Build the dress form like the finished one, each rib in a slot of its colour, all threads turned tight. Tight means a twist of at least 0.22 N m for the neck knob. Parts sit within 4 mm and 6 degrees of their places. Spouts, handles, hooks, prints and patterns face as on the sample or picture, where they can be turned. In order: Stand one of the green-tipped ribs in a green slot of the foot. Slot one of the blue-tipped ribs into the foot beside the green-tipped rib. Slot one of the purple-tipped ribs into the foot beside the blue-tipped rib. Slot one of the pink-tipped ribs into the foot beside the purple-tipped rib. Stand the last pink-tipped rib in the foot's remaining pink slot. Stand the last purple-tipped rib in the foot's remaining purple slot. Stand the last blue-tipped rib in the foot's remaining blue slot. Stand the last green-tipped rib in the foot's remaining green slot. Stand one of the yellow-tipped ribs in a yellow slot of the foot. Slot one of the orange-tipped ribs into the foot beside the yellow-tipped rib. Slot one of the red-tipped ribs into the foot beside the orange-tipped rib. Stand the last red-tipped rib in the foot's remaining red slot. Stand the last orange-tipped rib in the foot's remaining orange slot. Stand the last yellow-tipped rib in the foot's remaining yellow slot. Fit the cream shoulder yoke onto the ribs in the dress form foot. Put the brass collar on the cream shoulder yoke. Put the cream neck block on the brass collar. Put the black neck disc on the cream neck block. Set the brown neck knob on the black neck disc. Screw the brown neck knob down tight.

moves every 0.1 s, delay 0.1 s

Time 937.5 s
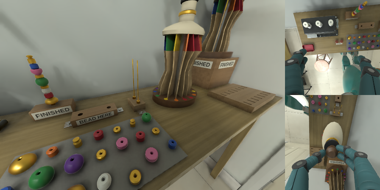C527 R535463348500600500447500585024t500476645i512516647m488518646e590434306 L404467255499600500594500533126t500575645i512426647m488426647e369443199 E481527

R501500500500553499500t500523490i500484493m500480493e500494497
R501500500500553500500t500526488i500482491m500478491
R500500499500554500500t500525489i500482492m500479491
R500500499500554500500t500526489m500478491
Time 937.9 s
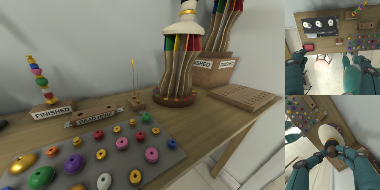C527 R535463348500600500522500598022t500478645i512516646m488517646e590432305 L404467255499600500594500533126t500575645i512426647m488426647e369443199 E481527

R500500499499553500500t500529486i500479490m500476489e500494497
R500500499499553500500t500531484i500477489m500473488
R500500499500554499500t500528486i500479490m500475489
R499500499500554499500t500531484i500477489m500473488
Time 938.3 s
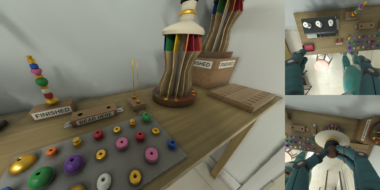C527 R535463348500600500585500553021t500478645i512516646m488517646e590430303 L404467255499600500594500533126t500575645i512426647m488426647e369443199 E481527

R499500499500553500500e500495497
R499500499500553500500
R499500499500554500500
R499500500500553500500e499494497
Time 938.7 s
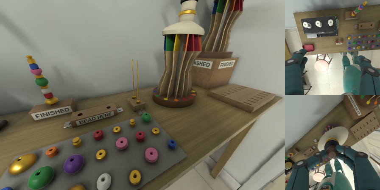C527 R535464348500600500599500486021t500478644i512516646m488517646e590429303 L404467255499600500594500533126t500575645i512426647m488426647e369443199 E481527

R498500500500553500500
R498500500500553500500t500528487i500478490m500474489
R498500500500553500500t500529486i500478489m500474488
R498500500500553499500t500530485i500476489m500473487e498494497
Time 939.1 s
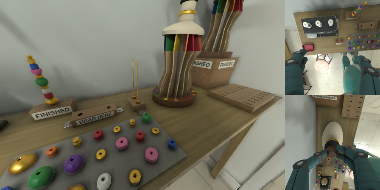C527 R535464348500600500550500414021t500478644i512516646m488517646e590427302 L404467255499600500594501533126t500575645i512426647m488426647e369443199 E481527

R498500501500554499500
R498500501500554500500
R498500501500553500500e499494496
R498500501500553499500
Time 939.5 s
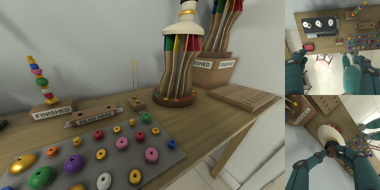C527 R535464348500600500473500404021t500478644i512516646m488517646e589425301 L404467255499600500594500533126t500575645i512426647m488426647e369443199 E481527

R498500501500554499500
R499500502500553500500
R499500502500554500500e498493496
R499500502500554499500
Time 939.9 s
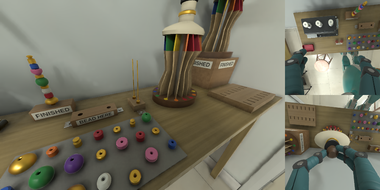C527 R535464347500600499418500443021t500478644i512516646m488517646e589422299 L404467255499600500594500533126t500575645i512426647m488426647e369443199 E481527

R499500502500553499500
R499500502500554499500
R500500501500550499500e497491494
R500500501500531500500
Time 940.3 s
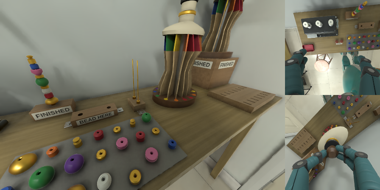C527 R535464348500600499404500529021t500478644i512516646m488517646e588420298 L404467255499600500594500533126t500575645i512426647m488426647e369443199 E481527

R500500501500512500500
Rt500528487i500478490m500475489
Rt500523491i500483492m500479491
Rt500518494i500487495m500484494
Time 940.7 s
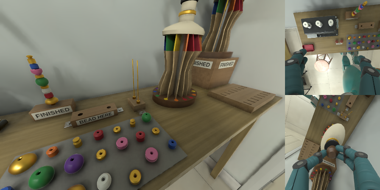C527 R535464348500600499416500554021t500478644i512516646m488517646e588418296 L404467255499600500594500533126t500575645i512426647m488426647e369443199 E481527

R500500501500498500500t500506498i500495498m500494498
R500500501500495500500t500500499i500501500m500501500
R501500501500488500500t500499499i500502500m500502500
R501500501500480500500t500498500i500503500m500503500
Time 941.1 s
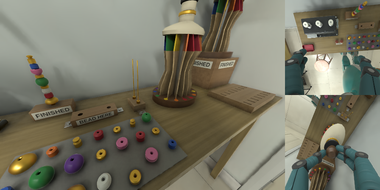C527 R535463348500600500413500550025t500476645i512517646m488518646e588418297 L404467255499600500594500533126t500575645i512426647m488426647e369443199 E481527

R500500500500466500500t500497500i500504500m500504500
R500500500500453500500e501503502
R500501500500447500500
R500500500500447501500t500500501i500505500m500504500
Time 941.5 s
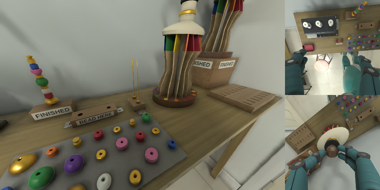C527 R535464348500600500400500496031t500473645i512521646m488522646e588420297 L404467255499600500594500533126t500575645i512426647m488426647e369443199 E481527

R500501500500447501500m500504500
R500500500501447501500
R500500499501447500500e501503502
R500500500500447500500i500501500
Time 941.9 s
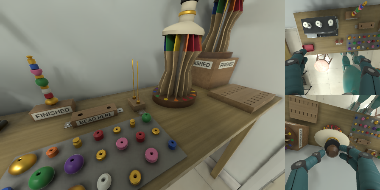C527 R535464348500600500426500433035t500473646i512525646m488525646e589423299 L404467255499600500594500533126t500575645i512426647m488426647e369443199 E481527

R499499500500446500500
R500500500500446500500
R501500500500446501500e501504502
R501500500500447501500
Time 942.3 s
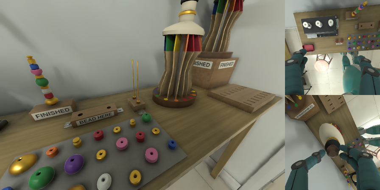C527 R535464348501600500507500400036t500473646i512526646m488526647e589425301 L404467255499600500594500533126t500575645i512426647m488426647e369443199 E481527

R500500500500447501500
R500500500500446500500
R500500500501447500500e501503502
R500500500501447501500
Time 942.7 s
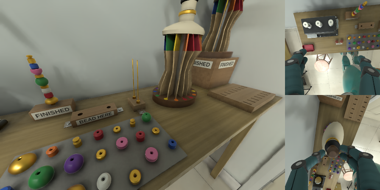C527 R535463348500600500576500435036t500473646i512526646m488526647e590427302 L404467255499600500594500533126t500575645i512426647m488426647e369443199 E481527

R500500500500446501500
R500501500500446500500e499504503
R499500500500447500500
R499499500500447500500
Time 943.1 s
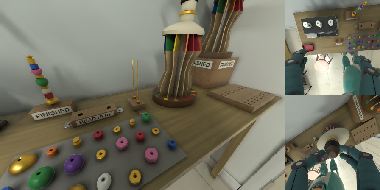C527 R535464348500600500600500509036t500473646i512526646m488526647e590429303 L404467255499600500594500533126t500575645i512426647m488426647e369443199 E481527

R500500500500447501500e500503502
R500501500500447501500
R500500500500447501500
R500500500500446500500
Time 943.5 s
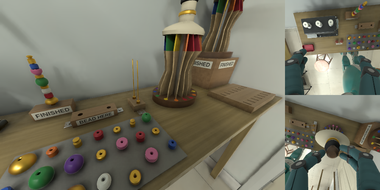C527 R535464348500600500571500570036t500473646i512526646m488526647e590430304 L404467255499600500594500533126t500575645i512426647m488426647e369443199 E481527

R500500500501446500500e500502501
R500500500500447501500
R500499500500447501500
R500500500500447500500
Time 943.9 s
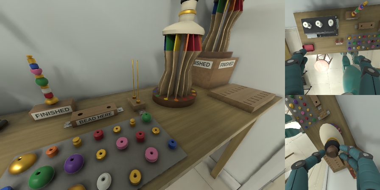C527 R535463348499600500489500599036t500473646i512526646m488526647e590432305 L404467255499600500594500533126t500575645i512426647m488426647e369443199 E481527

R500501500500448500500e499503502
R500500500500451500500
R501500500500468501500
R501500500500487500500e500506503
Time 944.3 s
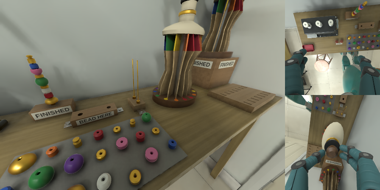C527 R535463348500600500425500567036t500473646i512526646m488526647e590434306 L404467255499600500594500533126t500575645i512426647m488426647e369443199 E481527

hold
hold
R499500500500502500500t500504500i500497500m500497500
Rt500505500i500495500m500495500
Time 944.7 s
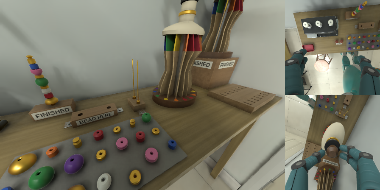C527 R535464348500600500422500563036t500473646i512526646m488526647e590435306 L404467255499600500594500533126t500575645i512426647m488426647e369443199 E481527

R500500500500502500500t500505500
R500500500500503500500t500501500i500496500m500495500
R500500500500504500500i500496500m500495500
R499500500500505500500i500496500m500495500
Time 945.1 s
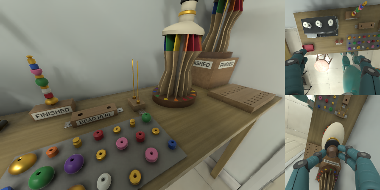C527 R535464348500600500425500566027t500476646i512521646m488520647e590435306 L404467255499600500594500533126t500575645i512426647m488426647e369443199 E481527

R500500500500509500500i500496500m500495500
R500500500500516500500i500495500m500501500
R500500500500532500500t500508498i500496499m500495498
R500501500500547500500t500521492i500487495m500485494
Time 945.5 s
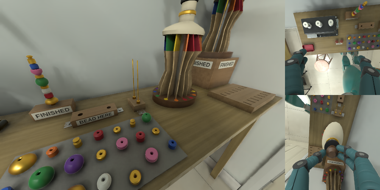C527 R535464348500600500440500580026t500476646i512517647m488519647e590435306 L404467255499600500594500533126t500575645i512426647m488426647e369443199 E481527

R501501500500554500500t500527488i500484492m500479491e501494497
R501500500500555499500t500525489i500484493m500480492
R500500500500556499500t500526488i500482492m500478491
R500500500500555500500t500525489i500483493m500479492
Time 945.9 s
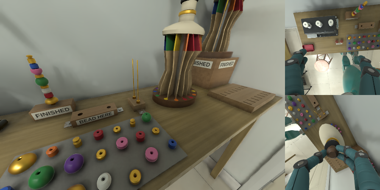C527 R535464348500600500514500599021t500478645i512516646m488518646e590433305 L404467255499600500594500533126t500575645i512426647m488426647e369443199 E481527

R500500500500555500500t500524489e501494496
R500500500500556500500
R500500500500555500500
R500500500499555500500
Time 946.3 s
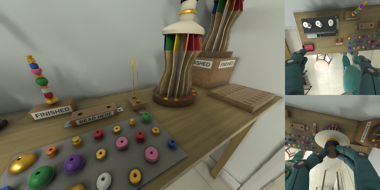C527 R535464348500600501582500557021t500479645i512516646m488518646e590431304 L404467255499600500594500533126t500575645i512426647m488426647e369443200 E481527

R500500500499556500500e500494497
R499500499500556499500
R499500499500555499500
R499500499500555500500t500525489i500482493m500478491
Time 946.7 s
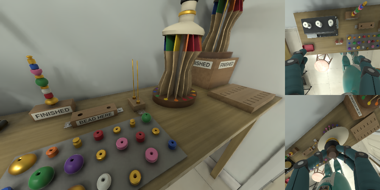C527 R535464348500600501597500478021t500479645i512516646m488518646e590430303 L404467255499600500594500533126t500575645i512426647m488426647e369443199 E481527

R499500500500555500500t500528486i500479491m500475489e499494497
R499500500500555500500t500531485i500477490m500473488
R499500500500555500500t500532483i500476489m500472487
R499500500500555500500
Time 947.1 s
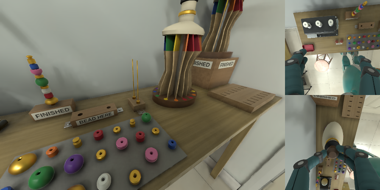C527 R535464348500600501550500413021t500479645i512516646m488518646e590428302 L404467255499600500594500533126t500575645i512426647m488426647e369443199 E481527

R498500500500555500500e498493497
R498500500500556500500
R498500500500556500500
R498500500500555500500
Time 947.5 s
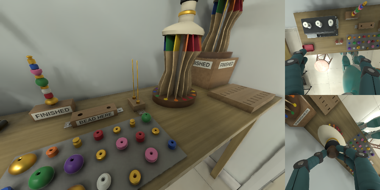C527 R535464348500600500480500402021t500479645i512516646m488518646e590426301 L404467255499600500594500533126t500575645i512426647m488426647e369443199 E481527

R498500501500555499500e497493497
R498500501500556499500
R498500501500555500500
R499500501500555500500
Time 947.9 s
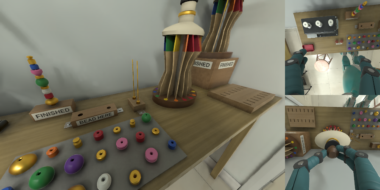C527 R535464348501600500414501448021t500479645i512516646m488518646e589423300 L404467255499600500594500533126t500575645i512426647m488426647e369443199 E481527

R499500501500556500500e497493496
R499500501500552499500
R499500501500533500500
R499500502500512500500
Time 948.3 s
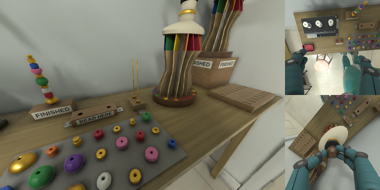C527 R535464348500600500405500531021t500479645i512516646m488518646e589421298 L404467255499600500594500533126t500575645i512426647m488426647e369443200 E481527

hold
hold
R499500501500499500500t500525489i500481492m500478491
R499500501500496500500t500509497i500493498m500492498
R499500501500489500500t500499500i500501500m500501500
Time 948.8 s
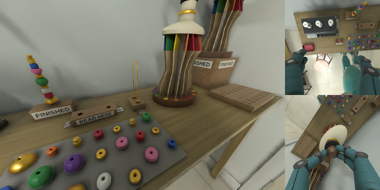C527 R535464348500600500406500534021t500479645i512516646m488518646e589420298 L404467255499600500594500533126t500575645i512426647m488426647e369443200 E481527

R500500501500480500500t500498500i500502500m500502500
R500500501500467500500t500498500i500503500m500504500
R500500501500455500500t500497500i500504500m500504500
R500500500500449500500t500496500i500507500m500506500e501503502
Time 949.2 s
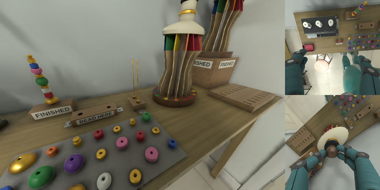C527 R535464348500600500401500513026t500475645i512518646m488519646e589422299 L404467255499600500594500533126t500575645i512426647m488426647e369443200 E481527

R500500500500448501500t500496500
R500500500500448501500t500499500
R500501500500448500500t500501500
R500500500501448500500m500501500
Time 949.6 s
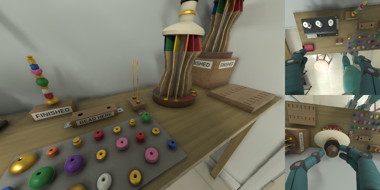C527 R535464348500600499425500434037t500471645i512525646m488525646e589424300 L404467255499600500594500533126t500575645i512426647m488426647e369443199 E481527

R500500500501448501500e502503501
R500500500500448501500
R500500500500448500500
R500500500500448500500
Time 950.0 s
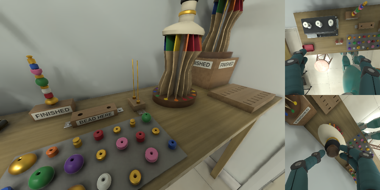C527 R535464348500600500493500400036t500473645i512526646m488526647e590426301 L404467255499600500594500533126t500575645i512426647m488426647e369443199 E481527

R500500500500448500500e501503501
R501500500500448500500
R500500500500448501500
R500500500500449501500
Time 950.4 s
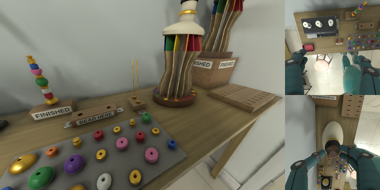C527 R535464348501600500565500424036t500473645i512526646m488526647e590428302 L404467255499600500594500533126t500575645i512426647m488426647e369443199 E481527

R500500500500448500500e501503501
R500500500500448500500
R500500500500448501500
R500501500500448501500
